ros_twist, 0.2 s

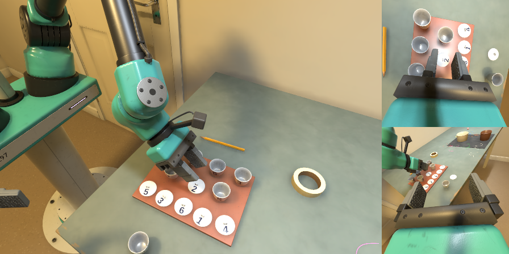R 553 -279 187, 83 54 -13, 54 -84 -1, 94. L 706 0 79, 71 -1 -71, -1 -100 0, 32. Camera 840 -248 494, -35 62 -71, 88 47 -2

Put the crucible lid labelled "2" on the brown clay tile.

right_twist: {linear: {x: 0.000, y: 0.000, z: 0.000}, angular: {x: 0.00, y: 0.00, z: 0.00}}
right_gripper: {position: 0.094}
left_twist: {linear: {x: -0.095, y: 0.001, z: 0.154}, angular: {x: 0.00, y: 0.00, z: 0.00}}
left_gripper: {position: 0.052}
